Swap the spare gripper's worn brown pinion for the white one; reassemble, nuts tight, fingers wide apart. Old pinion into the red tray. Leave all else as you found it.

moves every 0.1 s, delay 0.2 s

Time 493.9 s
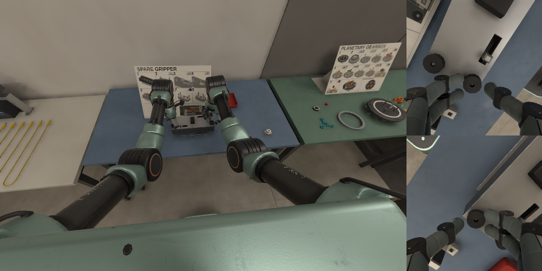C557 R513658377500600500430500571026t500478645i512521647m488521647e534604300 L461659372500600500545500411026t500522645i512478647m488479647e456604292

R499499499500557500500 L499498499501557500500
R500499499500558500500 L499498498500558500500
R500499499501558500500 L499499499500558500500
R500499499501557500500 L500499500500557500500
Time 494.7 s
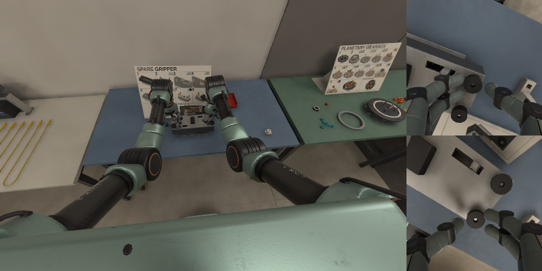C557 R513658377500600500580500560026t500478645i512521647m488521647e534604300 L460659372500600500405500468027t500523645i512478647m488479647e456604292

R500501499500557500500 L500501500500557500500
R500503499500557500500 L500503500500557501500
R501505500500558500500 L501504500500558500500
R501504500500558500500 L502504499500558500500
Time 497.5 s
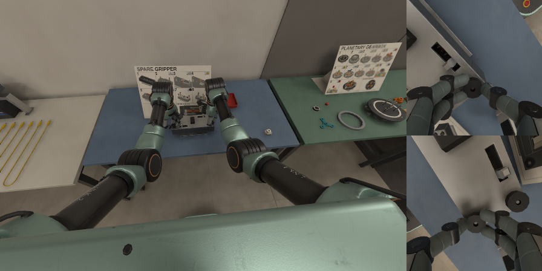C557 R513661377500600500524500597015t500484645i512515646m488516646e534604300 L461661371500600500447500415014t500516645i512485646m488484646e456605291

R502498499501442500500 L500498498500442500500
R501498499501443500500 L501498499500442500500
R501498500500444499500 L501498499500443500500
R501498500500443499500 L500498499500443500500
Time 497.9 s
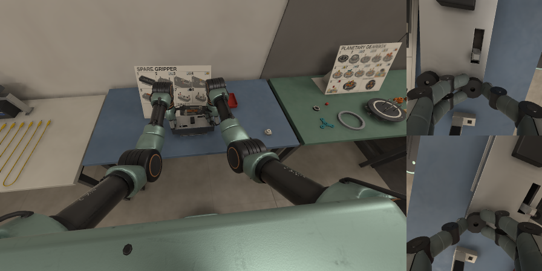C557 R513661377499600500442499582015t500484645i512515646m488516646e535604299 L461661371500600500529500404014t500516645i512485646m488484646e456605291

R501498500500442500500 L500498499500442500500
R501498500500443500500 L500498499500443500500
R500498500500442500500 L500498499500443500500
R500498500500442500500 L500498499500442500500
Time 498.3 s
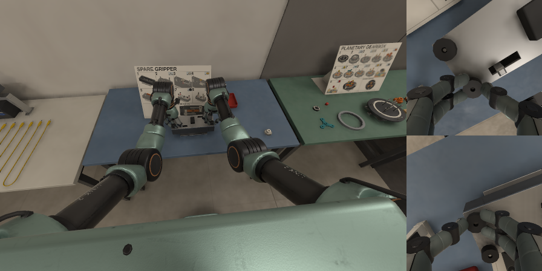C557 R513661377500600500401500511015t500484644i512515646m488516646e535604300 L461661372500600500591500459014t500516645i512485646m488484646e456604291

R500498499501443500500 L500498499500443500500
R500498499501443500500 L500498499500443499500
R499498499500444499500 L500498498500444499500
R499498499500443499500 L500498498500443500500
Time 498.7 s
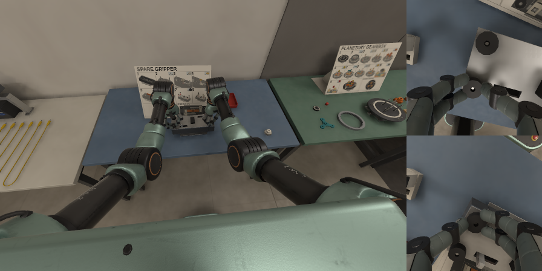C557 R513661378499600500427500431014t500484644i512515646m488516646e535604300 L461661372500600500591500542014t500516645i512485646m488484646e456604292

R499498499500444500500 L500498499500444500500
R500498498500460500500 L500498498500460500500
R500498498501483500500 L500498498500483500500
hold
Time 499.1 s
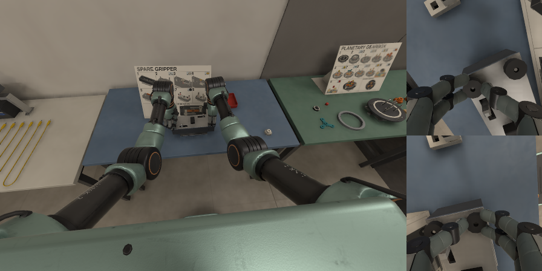C557 R513661378500600500500500400014t500484644i512515646m488516646e535603301 L461661372500600500531500595014t500516645i512485646m488484646e456603292

hold
R500497499500503500500t500516493i500487496m500487496 L501497498501503500500t500483493i500513495m500513496
R500495498500510500500t500504499i500497499m500497499 L501495498501510500500t500496499i500503499m500503499
R501493498500528501500t500499500i500501500m500501500 L501493498500528500500t500501500i500499500m500499500
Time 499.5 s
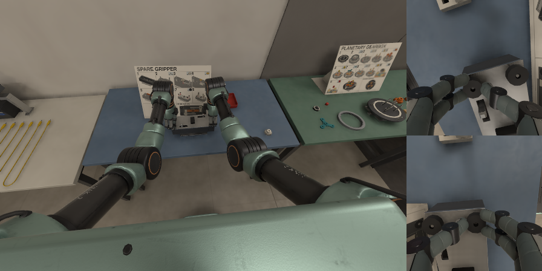C557 R513661378500600500507500400015t500484645i512515646m488516646e535603300 L461661372500600500524500597014t500517645i512485646m488484646e456603292

R501491498500547501500t500498500i500502500m500502500 L501491498500546500500t500502500i500498500m500498500
R501491498501555500500t500497499i500503499m500503499 L501491498501555500500t500503499i500497499m500497499
R501495498500556500500 L501495498500557500500m500498499
R501499498499557500500i500503500m500502500 L500499498500557500500t500502500i500496500
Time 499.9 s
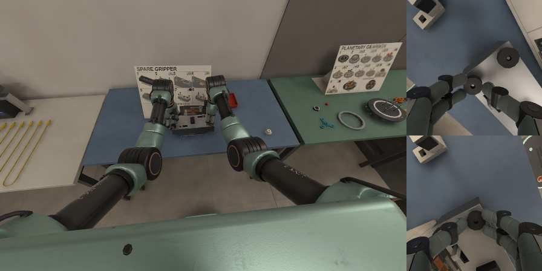C557 R513658378499600500458500409019t500482645i512518647m488518646e535603300 L461659372500600500568500573019t500519645i512483647m488482647e456604292

R501500499500557500500t500498501m500502501 L500500499500557500500m500498501
R500500498500558500500t500498501 L499500498500558500500t500501501m500498501
R500499497500557500500 L500498497500557500500
R500498497500557500500 L500498496500557500500t500501500
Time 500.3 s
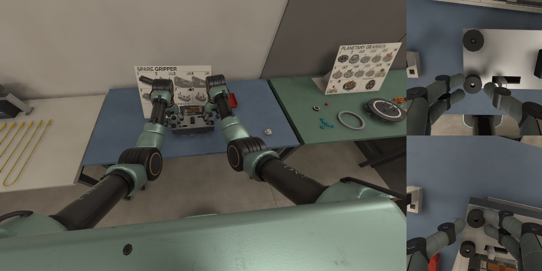C557 R513658378500600501404500472025t500479645i512520646m488521646e535603300 L461659372500600500600500497024t500521645i512480646m488480646e457604292

R500499497500558500500 L500499497500558500500
R500499498500558500500i500501500 L499499498500557500500
R500499498500556501500 L499499499500556500500
R499499498500556501500 L499499499500557500500
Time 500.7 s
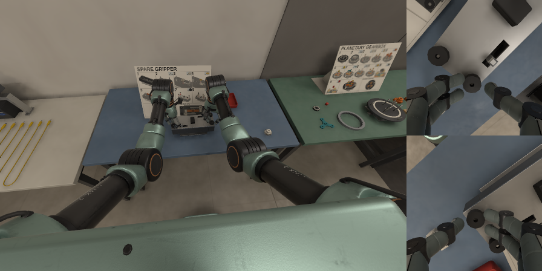C557 R513658377500600500416500555026t500478645i512521646m488521647e534604300 L461658372500600500563500422026t500522645i512479646m488479647e457604292

R500499498500557500500 L499499499500557500500
R499498499500557500500 L499499498500557500500
R499498499500557500500 L499499499500557500500
R499499499500557500500 L499499499500557500500
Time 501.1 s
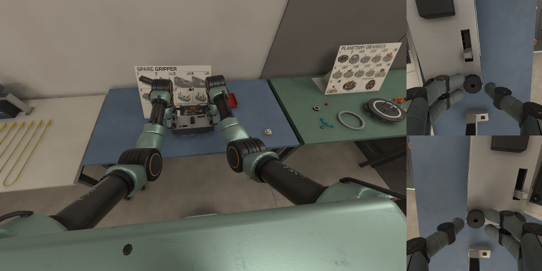C557 R513658377500600500487500599026t500478645i512522646m488521647e534604300 L461658372500600500483500402026t500522645i512479646m488479647e456604292

R499499499500557500500 L499498500501557500500
R500499499501558500500 L500499499500558500500
R500499499501558500500 L500499499500558500500
R500499499500558500500 L500499500500558500500
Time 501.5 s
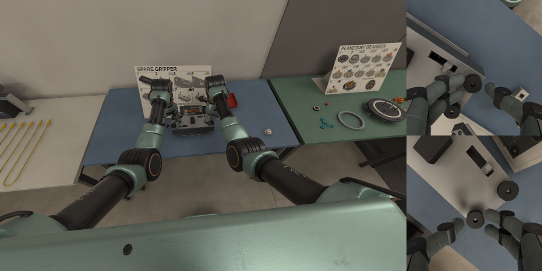C557 R513658377500600500565500576026t500478645i512522646m488521647e534603300 L460658372500600500415500448026t500522645i512479646m488479647e456604292

R500500500500557500500 L500500500500557500500
R500502500500557500500 L500501500500557500500
R501503499500557500500 L500503499500556500500
R501504499500558500500 L501504499501558500500
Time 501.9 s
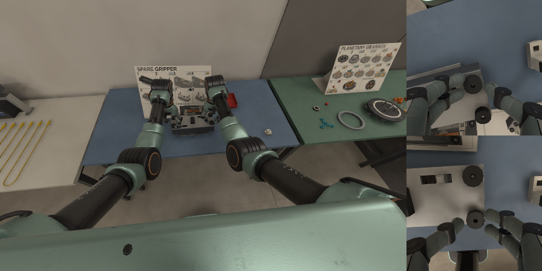C557 R512659378500600500600500500026t500478645i512522646m488521647e534603300 L460659372500600500405500531026t500522645i512479646m488479647e456604292

R501504499500557500500 L501503499501558500500
R501501500501556500500 L501501499500556500500
R500500499501541500500 L501500499500540500500
L500499499500517500500
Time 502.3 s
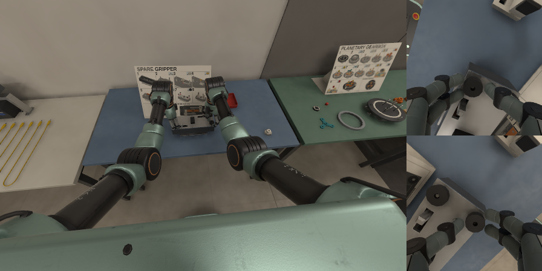C557 R513661378500600500565500424026t500478645i512522646m488521647e534603301 L461661372500600500461500592026t500522645i512479646m488479647e456604292

R500499499500503500500 L500499498
hold
Rt500501500i500499500m500498500 Lt500499500i500501500m500502500
R500498498500499500500t500505500i500496500m500495500 L500499499501499500500t500496500i500505500m500505500
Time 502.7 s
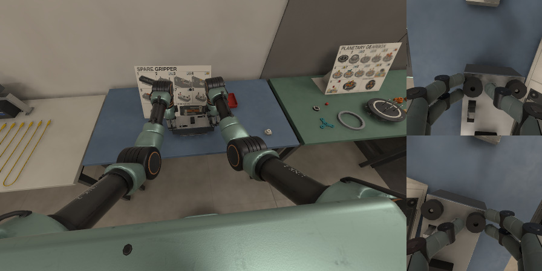C557 R513661378500600500544500410026t500478645i512522646m488521647e534603301 L461661372500600500486500599026t500522645i512479646m488479647e456603293

R500498498500498500500m500495500 L500499499501498500500
R500499498500496500500t500505500i500496500m500495500 L500499499500496500500t500496500i500505500m500505500
R500499499500494500500t500499500i500495500m500499500 L500498499500494500500t500496500i500504500m500499500
R500499499500479500500t500507497i500495498m500494498 L500498499500478500500t500494498i500505498m500506498
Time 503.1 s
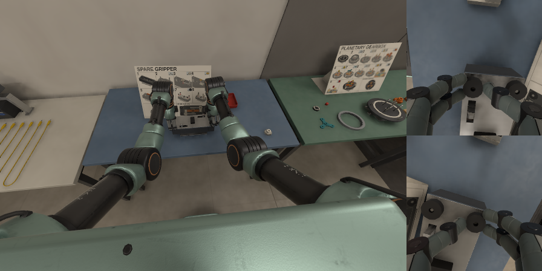C557 R513661378500600500546500411020t500481646i512519646m488518647e534603301 L461661372500600500484500599020t500519645i512483647m488482647e456604292

R500499498500458500500t500517493i500488496m500487495 L500499498500458500500t500485493i500512495m500514494
R500499498500446500500t500526487i500482492m500480491 L500499498500447500500t500486494m500514495
R500498498500444500500 L500498498500444500500t500485493i500512495m500513495
R501498498500442500500i500482492m500480491 L500498498500442500500t500483493i500513495m500514495
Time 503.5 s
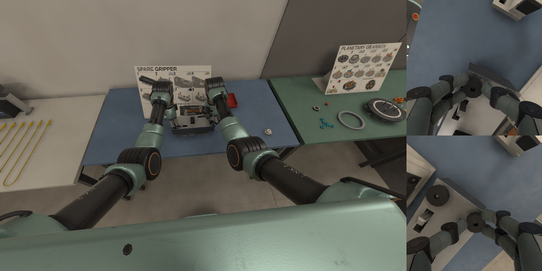C557 R513661378500600500579500438016t500483645i512517646m488516646e534603301 L461661372500600500444500583016t500517645i512485646m488484646e456604292

R501498498500443500500t500524488 L500498498500443500500t500480491i500515494m500516494
R501498498500443500500m500480492 L500498498500443500500t500477488i500518492m500519492
R501498498500442500500 L500498498500442500500
R501498498500442500500 L500498498500442500500
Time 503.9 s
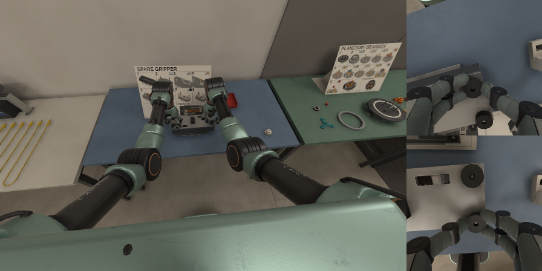C557 R512661377500600500598500518015t500484644i512516646m488516646e534603300 L460661372500600500401500513015t500517645i512485646m488484646e456604292

R501498498500443501500 L500498498500443500500t500478489
R502498498500442501500 L501498498500442500500t500480491i500516493m500517493
R502498499500443500500 L501498498500443500500t500478489i500518492m500519492
R501498499500444500500 L501498498500444500500
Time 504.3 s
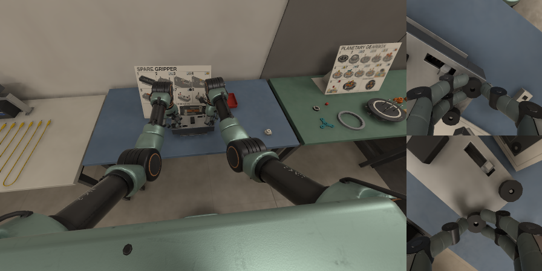C557 R513661377500600500549500587015t500484644i512516646m488515646e534604300 L460661372500600500426500432015t500516644i512485646m488484646e456604292

R501498499500444500500 L501498498500444500500
R501498499501443500500 L501498499500443500500
R501498499501443500500 L501498499500443500500
R501498500500442500500 L501498499500442500500t500479490i500517493m500518493
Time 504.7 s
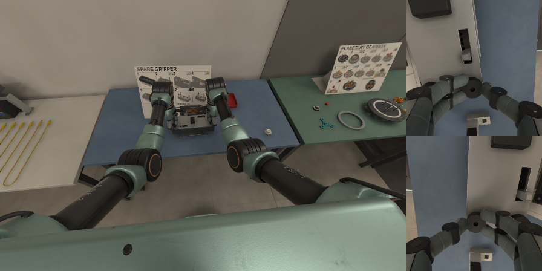C557 R513661377500600500468500595014t500484644i512516646m488515646e534604300 L461661371500600500501500400015t500516644i512485646m488484646e456605291

R501498500500444500500 L500498499500444500500t500478489i500518492m500519492
R501498500500443500500 L500498499500443500500t500479490i500517493m500518493
R500498500500443499500 L500498499500443500500t500478489i500518492m500519492
R500498500500443499500 L500498499500443500500
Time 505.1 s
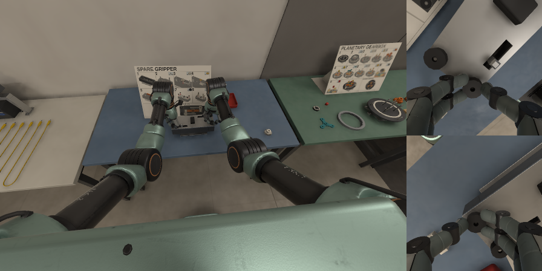C557 R513661377499600500407499537014t500484644i512516646m488515646e535604300 L461661372500600500577500436015t500516644i512485646m488484646e456604292

R500498499500442500500 L500498499500442500500t500480490i500516493m500517493
R500498499500442500500 L500498499500442500500t500478489i500518492m500518492
R500498499500443500500 L500498499500443500500m500519492
R499498499500442500500 L500498499500442500500
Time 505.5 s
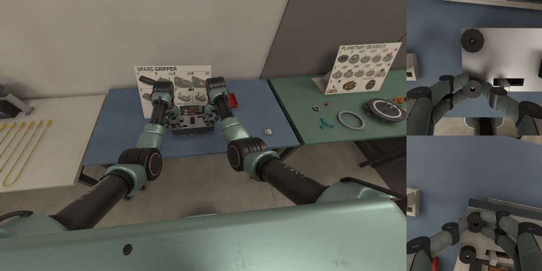C557 R513661378500600500411500455014t500484644i512516646m488515646e535604300 L461661372500600500599500515015t500516644i512485646m488484646e456604292

R499498499501443500500 L499498499500443500500
R499498498501443500500 L499498499500443500500
R500498498500454499500 L500498498501454500500
R500498498500475499500 L500498498501475500500
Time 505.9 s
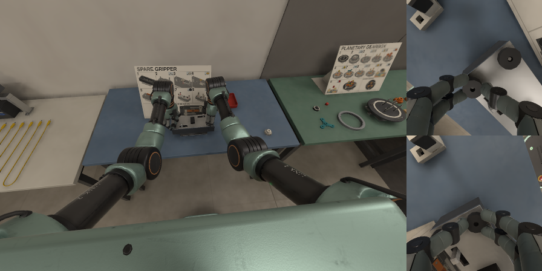C557 R513661378499600500475500403014t500484644i512516646m488515646e535603301 L461661372500600500553500585014t500516644i512485646m488484646e456603292

hold
Lt500481491i500515494m500516494
L500498498500500500500
R501498498500501500500t500514495i500490497m500489496 L500497498500501500500t500489496i500509497m500509497
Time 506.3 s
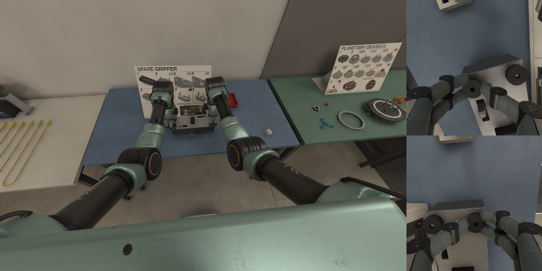C557 R513661378500600500507500400014t500484644i512516646m488515646e535603301 L461661372500600500524500597015t500516644i512485646m488484646e456604292

R501496498500505500500t500501500i500499500m500499500 L500496498500505500500t500499500i500501500m500501500
R501494498500517500500t500499500i500501500m500501500 L501494498500517500500t500501500i500499500m500499500
R501492499501537500500t500498500i500503500m500502500 L501492498500536500500t500502500i500497500m500497500
R501491499501551500500t500498499i500503499m500503499 L501491498501551500500t500502499
R501495498500555501500m500501499 L501494498501556500500t500501499
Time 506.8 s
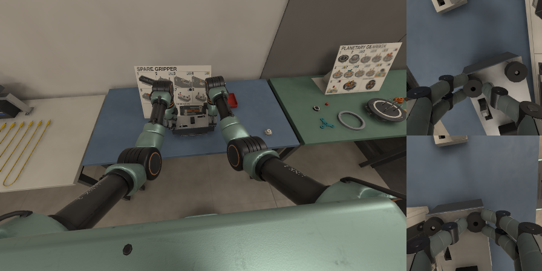C557 R513660378500600500496500400018t500482645i512517646m488517647e535603300 L461660372500600500535500594018t500519645i512484647m488483647e456604292

R501498498500557501500t500498500i500501500m500503500 L501498498500557500500t500501500i500498500m500498500
R501499498500557500500t500498500 L500499498500557500500t500502501i500497500
R500499498500557500500t500498501i500501501 L500499498500557500500
R500499497500558500500i500501501 L500499497500558500500m500499500
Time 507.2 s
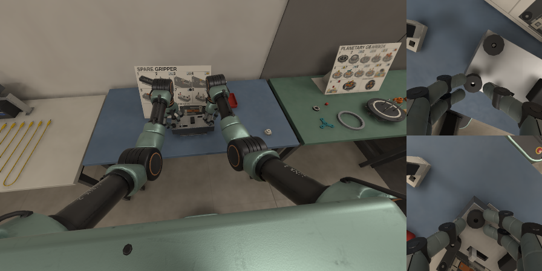C557 R513658378500600500425500434022t500480645i512520646m488520646e535603301 L461658372500600500591500541022t500520644i512481646m488481646e456604292

R500499497500558500500 L500499497500559500500t500501500
R500499497500557500500t500499500 L500499498500557500500
R500499498500558501500 L499499498500557500500
R500499498500557501500 L499499498500556500500
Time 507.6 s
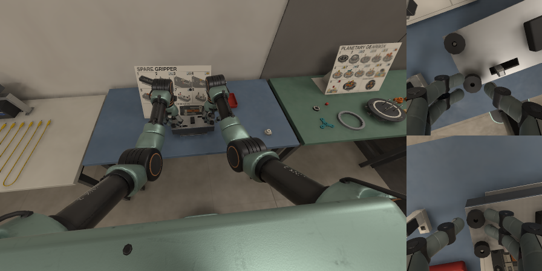C557 R513658378500600500401500513026t500478646i512521647m488521647e534604300 L461658372500600500590500457026t500522645i512479646m488479646e457604292

R500499498500558500500 L499499498501558500500
R499498498500557500500 L499499499501558500500
R499498499500558500500 L499499499500558500500
R499498499500557500500 L499499499500557500500
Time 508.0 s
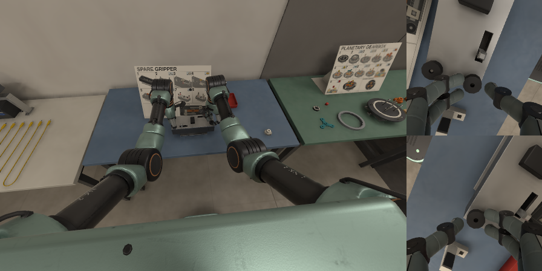C557 R513658377500600500445500583027t500477645i512521647m488521647e534604300 L461658371500600500528500404026t500522645i512479646m488479646e456604291

R499499499500557500500 L499499499500557500500
R499499499500557500500 L499499499500557500500
R500500499501557500500 L499499499500557500500
R500501499501557500500 L500500500501557500500
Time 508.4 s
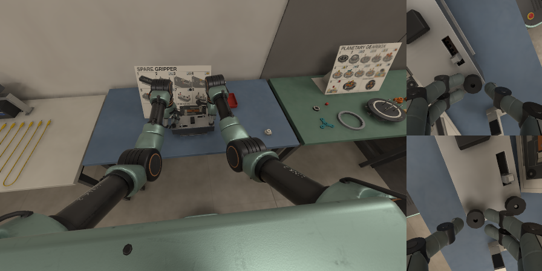C557 R513658377500600500527500596027t500477645i512521647m488521647e534604300 L461658372500600500445500417026t500522645i512479646m488479646e456604292

R500503499500557500500 L500502500501557500500
R500503500500557500500 L500504499500557501500
R500504500500557500500 L500504499500558501500
R500503499501558501500 L501502500500558500500
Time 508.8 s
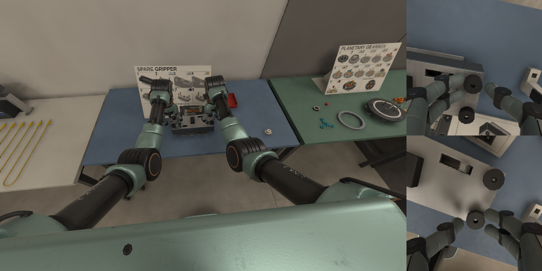C557 R512659377500600500590500543027t500477645i512521647m488521647e534603300 L460659372501600500401501487026t500522645i512479646m488479646e456604292

R500500499501546500500 L501500500500545500500
R500499499500523500500 L500499499500523500500
R500499499500507500500
hold
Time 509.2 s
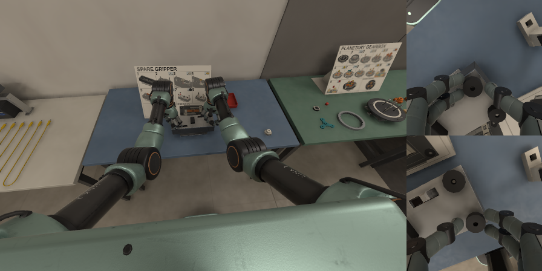C557 R512660378500600500594500465027t500477645i512521647m488521647e534603300 L460660372500600500421500561026t500522645i512479646m488479646e456603292

L500499498501500500500
hold
L501499498500500500500
Rt500505500i500495500m500495500 Lt500496500i500504500m500505500
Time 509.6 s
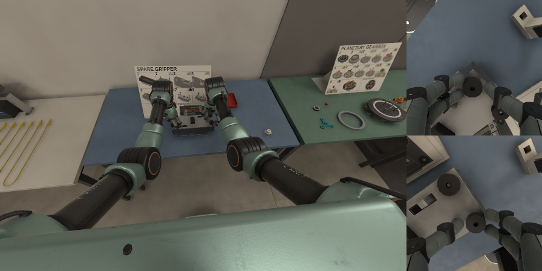C557 R512661378500600500591500460027t500477645i512521647m488521647e534603301 L460661372500600500425500566026t500522645i512479646m488479646e456604292

R500499499500499500500 L500499499500499500500
R500499499500497500500t500505500i500494500m500495500 L500499499500497500500t500496500i500504500
R500498498500494500500t500501500i500499500m500499500 L500499499500495500500t500501500i500504500m500501500
R500498498500484500500t500509496i500492497m500492497 L500499498500484500500t500496499i500503499m500504499
